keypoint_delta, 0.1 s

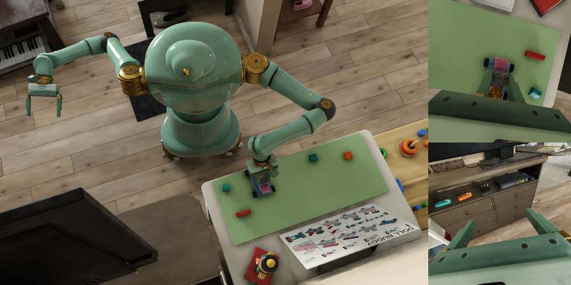R -722 1480 682, -2 36 -93, -99 -10 -1, 110. L 184 1523 407, 13 92 -37, -95 1 -32, 31. Base. Camera 1635, -1 94 35, 100 1 0

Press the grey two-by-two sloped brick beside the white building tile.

R500500500 L499500503529499510470499491
